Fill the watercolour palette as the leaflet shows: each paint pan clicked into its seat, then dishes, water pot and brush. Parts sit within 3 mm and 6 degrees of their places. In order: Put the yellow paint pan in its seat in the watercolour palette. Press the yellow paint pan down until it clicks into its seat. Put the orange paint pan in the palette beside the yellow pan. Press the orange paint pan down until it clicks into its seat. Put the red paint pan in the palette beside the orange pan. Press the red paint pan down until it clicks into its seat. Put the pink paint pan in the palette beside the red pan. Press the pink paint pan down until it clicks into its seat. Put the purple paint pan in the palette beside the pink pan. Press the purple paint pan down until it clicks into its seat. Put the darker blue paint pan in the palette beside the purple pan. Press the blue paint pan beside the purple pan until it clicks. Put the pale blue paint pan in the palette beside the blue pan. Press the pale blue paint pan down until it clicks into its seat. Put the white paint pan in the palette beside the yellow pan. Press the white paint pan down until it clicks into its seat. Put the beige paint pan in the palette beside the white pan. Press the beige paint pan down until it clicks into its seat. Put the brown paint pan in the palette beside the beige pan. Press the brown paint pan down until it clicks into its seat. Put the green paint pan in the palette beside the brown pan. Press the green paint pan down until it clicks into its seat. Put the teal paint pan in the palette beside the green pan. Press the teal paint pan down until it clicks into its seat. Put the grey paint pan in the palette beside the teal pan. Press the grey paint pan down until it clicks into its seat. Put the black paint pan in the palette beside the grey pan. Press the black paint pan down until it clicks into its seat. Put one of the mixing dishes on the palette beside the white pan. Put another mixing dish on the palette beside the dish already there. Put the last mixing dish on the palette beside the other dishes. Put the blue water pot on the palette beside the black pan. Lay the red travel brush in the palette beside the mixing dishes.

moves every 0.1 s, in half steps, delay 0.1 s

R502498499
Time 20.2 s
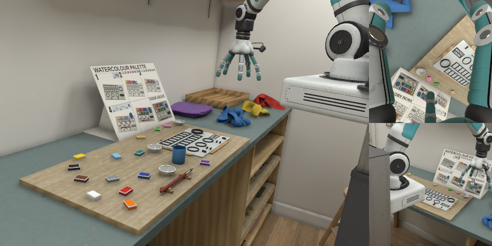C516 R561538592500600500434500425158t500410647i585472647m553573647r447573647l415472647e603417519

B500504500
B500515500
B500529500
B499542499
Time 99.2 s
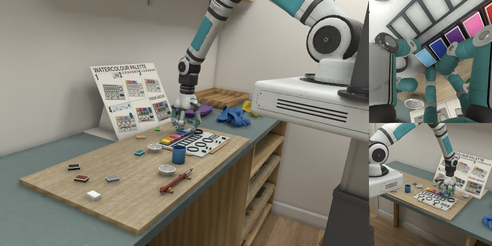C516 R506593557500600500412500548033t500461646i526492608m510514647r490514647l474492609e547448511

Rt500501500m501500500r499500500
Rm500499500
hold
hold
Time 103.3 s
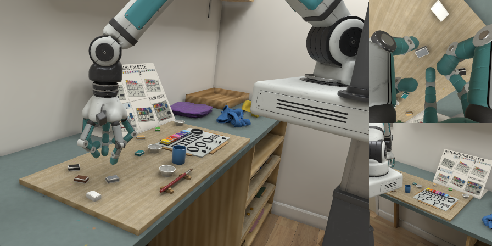C516 R454577432500600500430499571036t500459647i526492608m511515647r489515647l474492609e527442445

R482496444498502501500
R494496475498502501500
hold
R503498500
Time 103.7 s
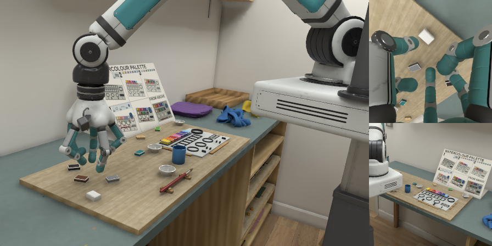C516 R450576422500600500431500573036t500459647i526492608m511515647r489515647l474492609e525446439

hold
R502502499
R503516498500494500500
R505534496500486500500
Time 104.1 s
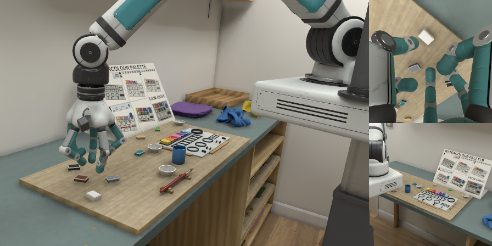C516 R450578421500600500430500572036t500459647i526492608m511515647r489515647l474492609e524447439

R505552496500482500500
R502558496498482501500
R505552496498486501500
R503542498501490502500
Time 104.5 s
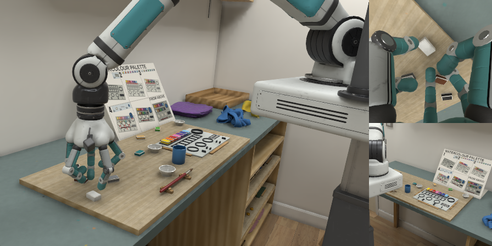C516 R450589421500600499422501563036t500459647i526492608m511515647r489515647l474492609e521452438

R504530499
R503520500
R503508500
hold
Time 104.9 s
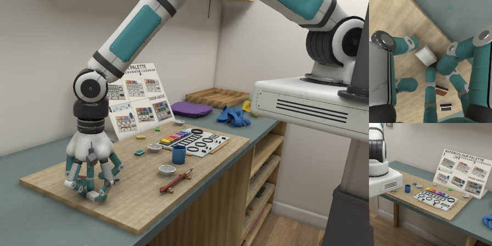C516 R450595420500600500421500561036t500459647i526492608m511515647r489515647l474492609e518457437

R503498500
R503498500
Rt500511500m497497500r503496500
hold
hold
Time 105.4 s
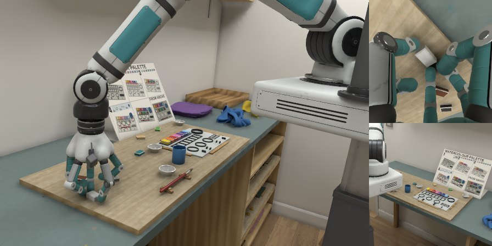C516 R450595420500600500421500561028t500467647i526492608m509513647r491513647l474492609e518457437

hold
Rt500504499m499497499r501498499
Rt500505499m498496498r502497499
Rt500506498m498495497r502496498
Rt500507498m498494496r503495498
Rt500507497m498494496r503494497
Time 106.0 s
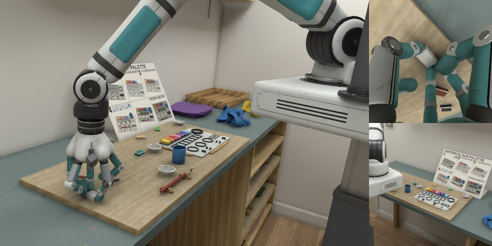C516 R450595420500600500421500561025t500469647i526492608m508512647r491512647l474492609e518457437

Rt500508497m498494496
hold
hold
R505478506
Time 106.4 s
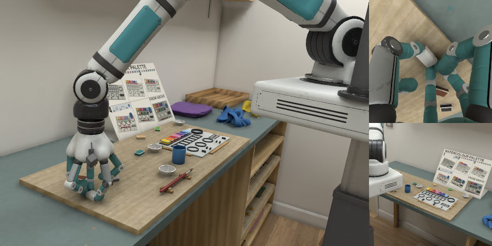C516 R450595420500600500421500561024t500469647i526492608m509512646r492512647l474492609e519457437

R510458517
R527452547498498501500
R544458579500496500500
R552468600500494500500
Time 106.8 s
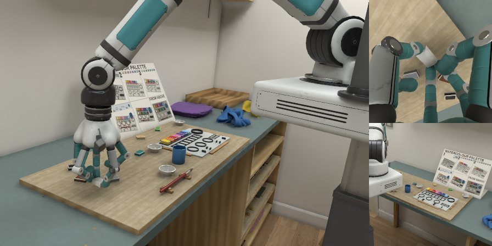C516 R455586430499600500420500560024t500469647i526492608m509512646r492512647l474492609e523447442

R556478608500494500500
R557486610500496500500
R557488610502496499500
R558490608502494499500
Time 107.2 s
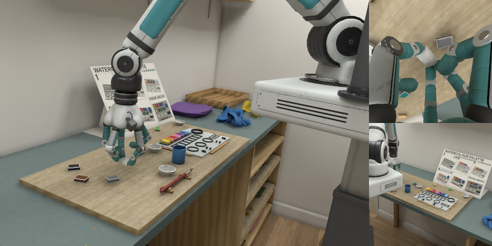C516 R467583454499600499417500556024t500469647i526492608m509512646r492512647l474492609e529438455

R558490608502494499500
R557490610502496499500
R557490610502496499500
R557490610500494500500
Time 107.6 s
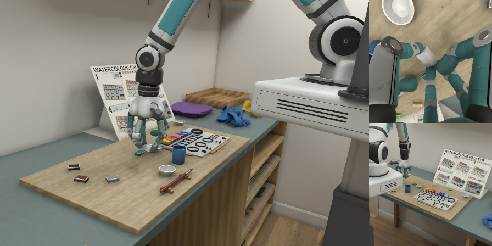C516 R479581478499600499415500553024t500469647i526492608m509512646r492512647l474492609e535433467

R558492608500494500500
R557500610502496499500
R557514607502496499500
R552526600502496499500
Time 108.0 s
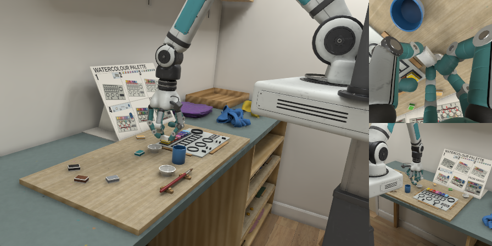C516 R491582501500600499413500550024t500469647i526492608m509512646r492512647l474492609e540432480

R547532589502496499500
R533532563
R520530535
R509518513
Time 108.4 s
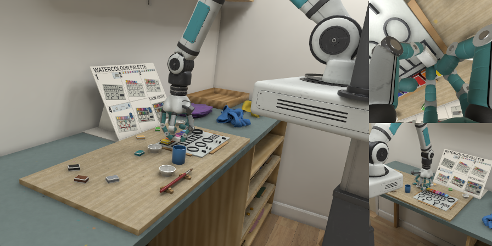C516 R499589516500600499412501548024t500469647i526492608m509512646r492512647l474492609e540437490

hold
R503498500501498502500
hold
R503498500500500500500
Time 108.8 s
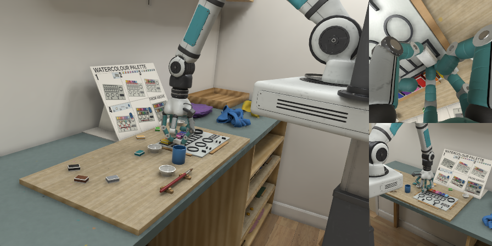C516 R499590516500600500412500547024t500469647i526492608m509512646r492512647l474492609e540437491

hold
hold
R502506499
R500514500
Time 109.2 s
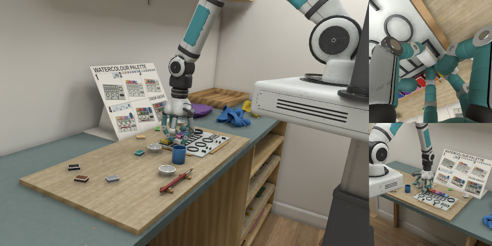C516 R499591516500600499412500548024t500469647i526492608m509512646r492512647l474492609e540438491

R500514500
R500508500
hold
R503500500
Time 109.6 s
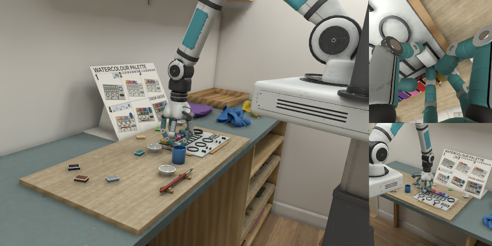C516 R498593516500600499412500548024t500469647i526492608m509512646r492512647l474492609e538440491

hold
hold
R503496500
R502496503
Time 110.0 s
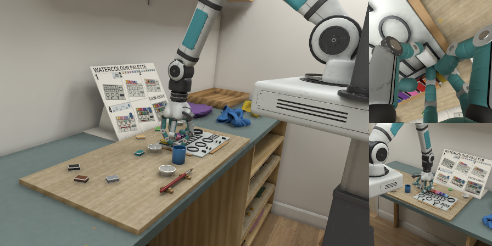C516 R499593516500600499412500548024t500469647i526492608m508512646r492512647l474492609e539440491

hold
R503500500502500499500
hold
hold
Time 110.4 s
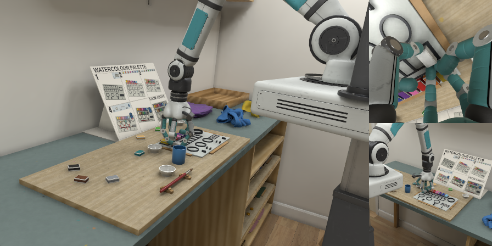C516 R499593516501600500412500548024t500469647i526492608m508512646r492512647l474492609e538440491

hold
Rt500489499m503505500r498503500
Rt500491498r497505500
Rt500491498
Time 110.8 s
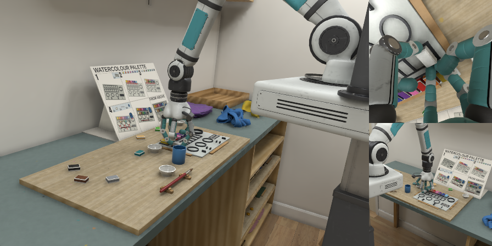C516 R499593516501600500412500548031t500462646i526492608m510514645r491513647l474492609e538440491

Rt500493500r498502500
Rt500498501m500500501
Rr500499501
Rt500502501m499499500
Rm499498500r501499500
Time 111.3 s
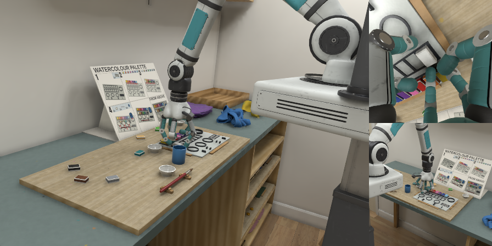C516 R499593516501600500412500548037t500458646i526492608m511516646r490515647l474492609e538440491

Rm500499500
hold
Rr499500500
Rr499501500
R503496500
R503484500
R500470503500500503500
R478472514503500508500
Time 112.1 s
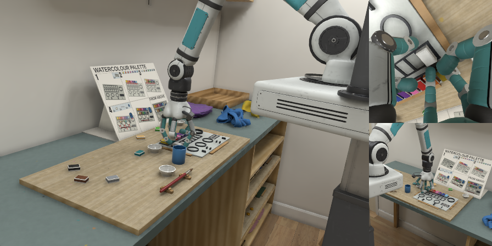C516 R499591516500600500412500548036t500459647i526492608m511515646r489515647l474492609e540438491

R459486522507502513500
R468502518
R490514507501500504500
R501520502
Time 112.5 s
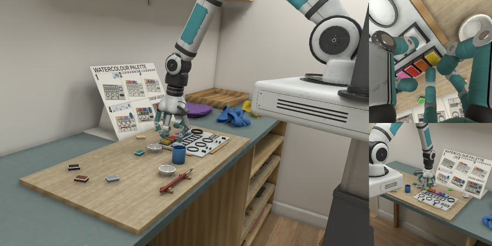C516 R492589520494600503413494548036t500459647i526492608m511515646r489515647l474492609e539439491

R503518500
R503516500t500500501
Rt500500502
hold
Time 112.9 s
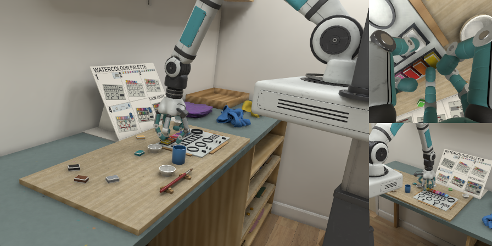C516 R492591520495600502412495548035t500460645i526492608m511515646r489515647l474492609e538440492

Rt500499503
R500510503t500498503
R497492502504496505500t500497503
R489472505502488503500t500496503
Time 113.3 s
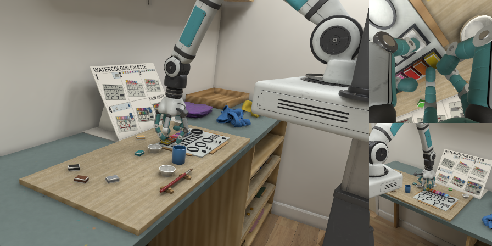C516 R492590520496600502412495548034t500461647i526492608m511515646r489515647l474492609e538440492

R466460515503468500500t500498500
R442462525502446499500t500500498
R428474530501434494500t500501498
R422484532501432494500t500501498
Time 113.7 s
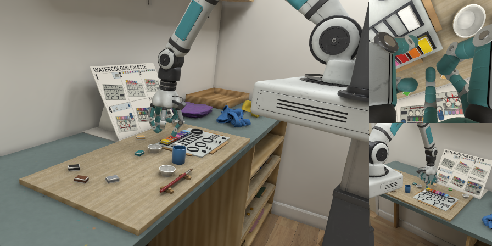C516 R482584524496600502402496520036t500458648i526492608m511514646r489515647l474492609e537441491

R425494529499434496500t500501499
R431502527498440497500
R449504522499454498500
R466504515500468500500
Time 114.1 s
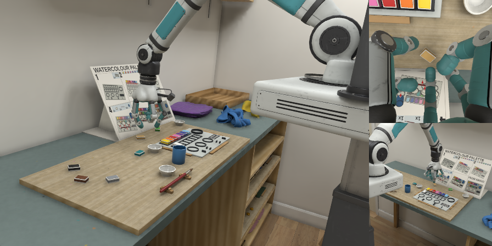C516 R466583530500600500404500474036t500459647i526492608m511514646r489515647l474492609e530451493

R485500506500484500500
hold
R503498500
hold
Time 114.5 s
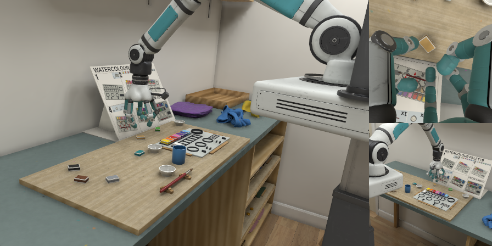C516 R463584531500600499407500463036t500459647i526492608m511514646r489515647l474492609e529453494

hold
hold
R503516500
R503532500
R503542500
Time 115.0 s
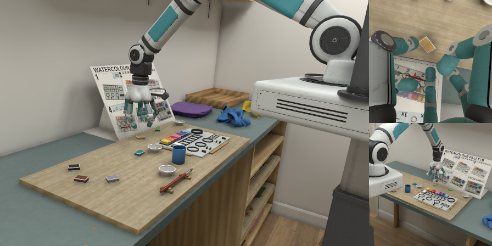C516 R463586531500600499407500464036t500459647i526492608m511514646r489515647l474492609e528455494

R503538500503498500500
R503530500
R502518499
R503510500
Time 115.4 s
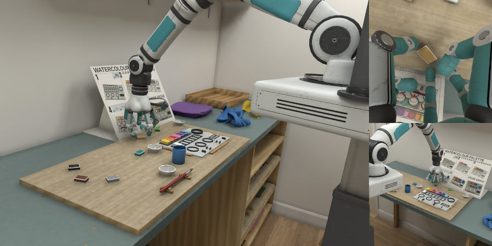C516 R463594532500600501407500463036t500459647i526492608m511514646r489515647l474492609e526460495

hold
hold
hold
hold
Rt500511500m497497500r502497500
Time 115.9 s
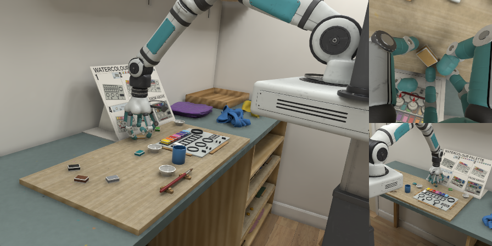C516 R463595532500600501407500463036t500459647i526492608m511514646r489515647l474492609e526460495

hold
Rt500508500
Rt500503500
Rt500504500m499498500r502498499
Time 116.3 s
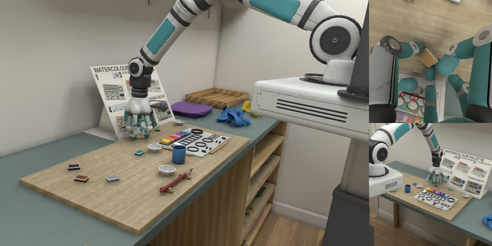C516 R463595532500600501407500463025t500469647i526492608m509512647r491512647l474492609e526460495

Rt500505499m499496499r502496499
Rt500506498m498495499r503495498
Rt500507497m498495498r503494497
Rt500507496m498494497
Rt500508496m498494496r503494496
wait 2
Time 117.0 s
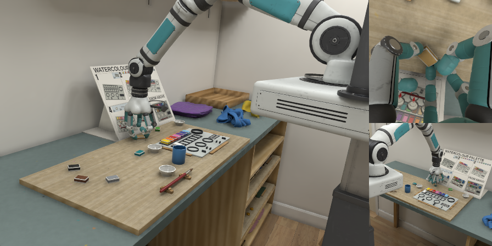C516 R463595532500600501407500463024t500469646i526492608m509511647r492512647l474492609e526460495

R512476496498506501500
R527454493498516501500
R558446488500536500500
R590454482500556500500
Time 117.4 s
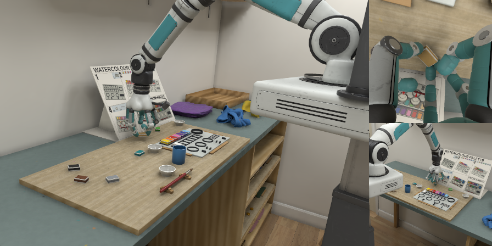C516 R467589531500600500404500471024t500469646i526492608m509511647r492512646l474492609e530451494

R607468477500568500500
R610486475500570500500
R606502476499568498500
R598514479497562500500
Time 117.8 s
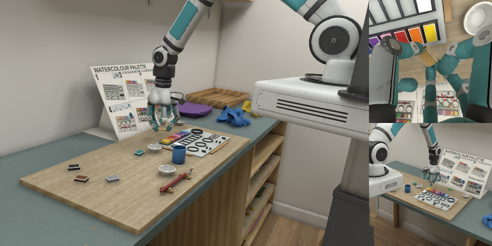C516 R489584525499600501402499521024t500469646i526492608m509511647r492512646l474492609e541438492

R571524486500544500500
R540528491499524498500
R516520496499510498500
hold
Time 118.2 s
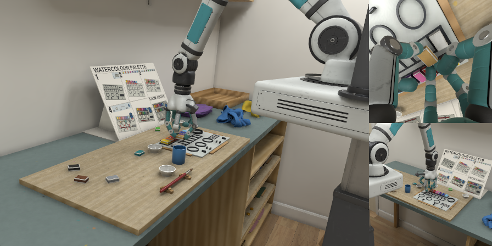C516 R502589522500600500412500547024t500469646i526492608m509511646r492512646l474492609e543437493

hold
hold
R503508500
R503516500
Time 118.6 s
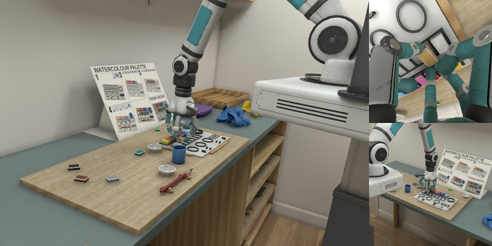C516 R502590522500600500412500548024t500469646i526492608m509511646r492512646l474492609e542438494

R503516500
R503508500
R503504500
hold
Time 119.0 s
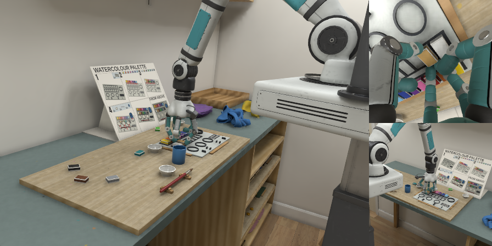C516 R502593522500600500412500548024t500469646i526492608m509511646r492512646l474492609e541440495

R503498500500502500500
hold
hold
Rt500493500m503505500r497505500
Rt500487500
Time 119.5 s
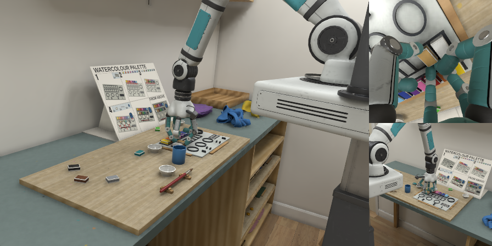C516 R502593523500600500413500549024t500469646i526492608m509511646r492512646l474492609e541440495

Rm503505500r497504500
Rt500494500r498503500
Rt500501500m500500501r499500500
Rt500504500
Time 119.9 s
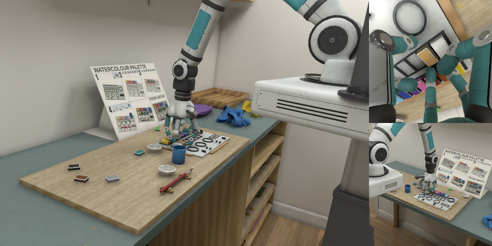C516 R502593522500600500413500549039t500457646i526492608m511516646r489516646l474492609e541440495

Rm499498501r500499501
Rm499498500
Rm499498500
Rm500500499r501499500
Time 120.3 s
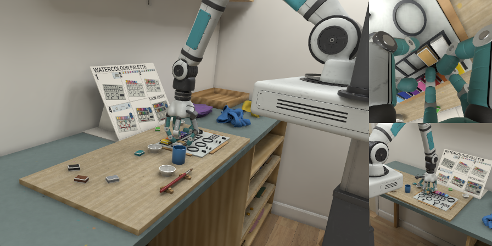C516 R502593523500600500413500549034t500461646i526492608m510514647r489515647l474492609e541440495

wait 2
R503484500t500499500
R498470501501500502500r500501500
R477472512503498508500
R458484520507498513500
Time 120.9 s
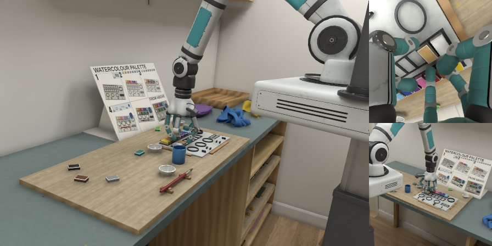C516 R501589523499600501413499549034t500460647i526492608m511514646r490514647l474492609e542437494

R468502518504498509500
R490514507
R501518502
R504516499
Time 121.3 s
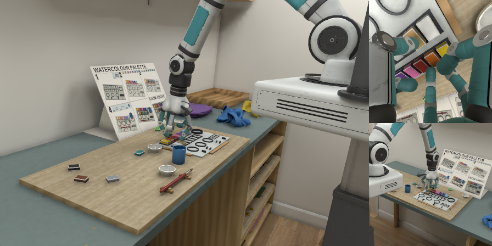C516 R495590526494600503412494547035t500460646i526492608m511514646r490515647l474492609e541439494

R503516500t500499501
Rt500498502
Rt500496503
Rt500496504
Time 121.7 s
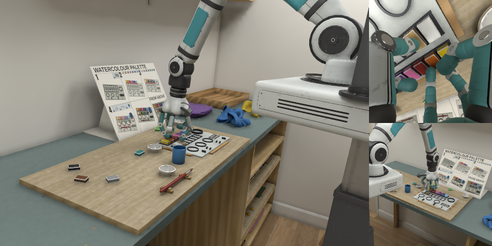C516 R496591526495600502412495548034t500461645i526492608m511514646r490515647l474492609e540440495

R502510499t500495504
R499492496t500494504
R492474486
R469466451502496503500t500496500
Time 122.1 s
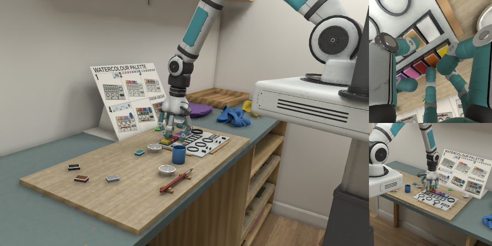C516 R495589525495600502412495547037t500457649i526492608m511514646r490515647l474492609e541438493

R448466417501492502500t500502498
R432474399500490500500t500503497
R427480395499490498500t500503498
R428482394499490498500t500502499
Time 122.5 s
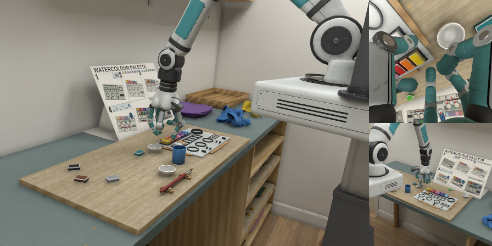C516 R482583507495600503410494542036t500458647i526492608m511514646r490515647l474492609e536436480

R430482395499490498500
R431484394498490497500
R430484393498490497500
R428484394497492500500
